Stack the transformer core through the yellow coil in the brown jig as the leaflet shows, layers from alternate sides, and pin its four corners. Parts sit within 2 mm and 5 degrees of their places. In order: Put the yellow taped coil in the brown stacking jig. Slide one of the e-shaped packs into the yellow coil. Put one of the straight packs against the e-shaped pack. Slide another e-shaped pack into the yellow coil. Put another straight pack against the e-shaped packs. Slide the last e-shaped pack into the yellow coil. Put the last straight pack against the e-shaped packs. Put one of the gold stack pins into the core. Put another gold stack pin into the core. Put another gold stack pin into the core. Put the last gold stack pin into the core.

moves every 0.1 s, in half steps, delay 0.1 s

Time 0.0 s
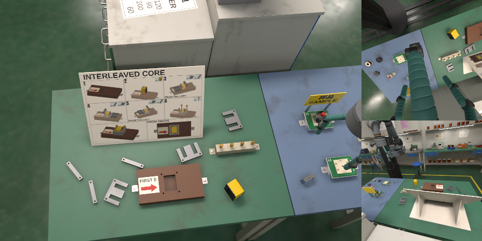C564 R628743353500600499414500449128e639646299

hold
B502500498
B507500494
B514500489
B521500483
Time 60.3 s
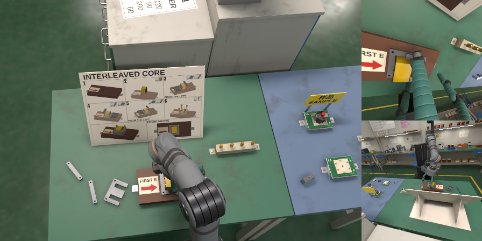C564 R520809347527596502537488592098e522706301

R488498497
R488500497
R490500499
R490500499
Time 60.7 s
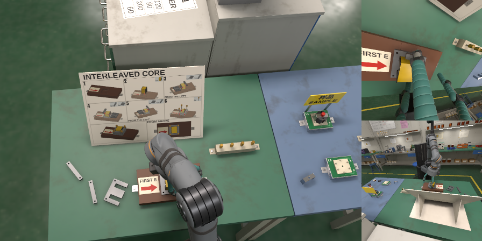C564 R517810346527596502537488592098e520706301

R488498499
R488498499
R492498499
R494500498
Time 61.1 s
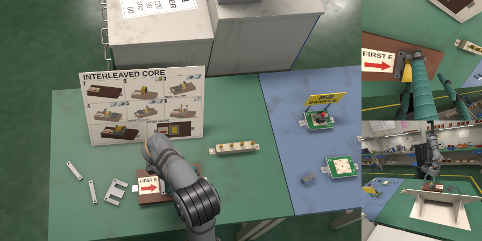C564 R515810346527596501537488592098e519706301

hold
hold
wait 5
R500500500502498502500
hold
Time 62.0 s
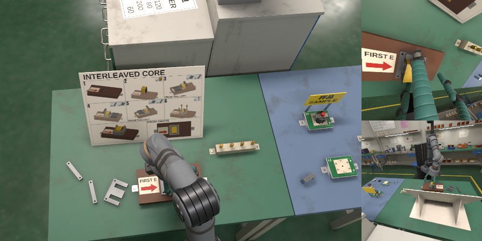C564 R514810346527596501537488592098e518706301

hold
R500500500500500500513
hold
R500500498
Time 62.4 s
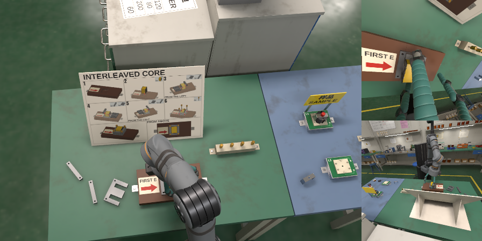C564 R514810346526596503536487592101e519706300

hold
hold
hold
R498494500
R492486499500498502500
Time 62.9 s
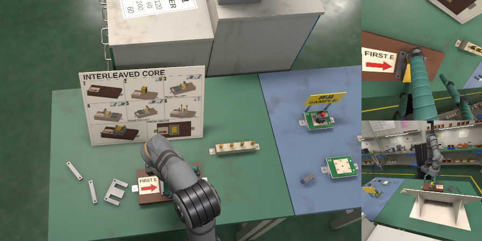C564 R514810346526596503536487592111e519706300

R480478497500490506500
R466472494499484508504
R447472494499478512500
R433476493497472514500
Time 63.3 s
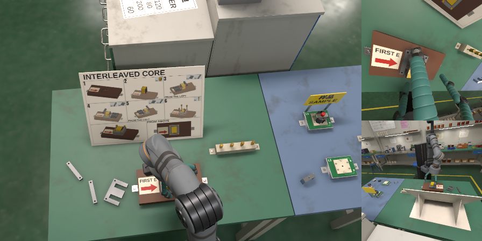C564 R510806345522597504531489594112e520705297

R425484491497468516500
R425492489499468516500
R425498489499468518500
R425502491497466518500
